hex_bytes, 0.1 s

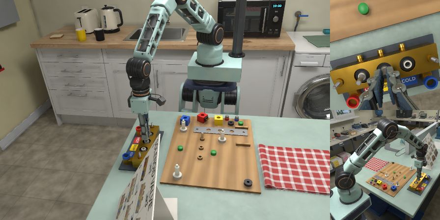R -110 628 870, 0 100 -1, -19 -1 -98, 8. Base. Camera 709, -3 51 86, 100 5 0

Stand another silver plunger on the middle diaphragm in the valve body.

7FF800806800800800D40800800800
